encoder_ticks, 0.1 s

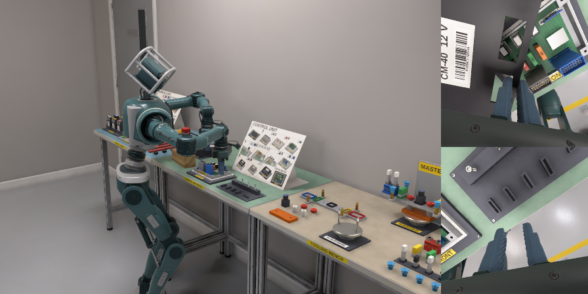R joints 79 73 -82 125 -94 89 -130, 361 -300 102, 0 0 -100, 1 -100 0, 25. L joints 95 14 -92 109 -86 88 -110, 350 -15 141, 0 -1 -100, -42 -91 1, 9. Torso joints 407. Base. Camera -132 -2459 880, 21 94 -28, 98 -22 0
2948,2883,1113,3465,978,3065,573,25,3130,2212,1006,3290,1075,3046,795,9,407,0,0,2048

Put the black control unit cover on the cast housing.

2947,2884,1113,3465,977,3064,572,25,3131,2133,1011,3288,1072,3043,605,0,407,0,0,2048
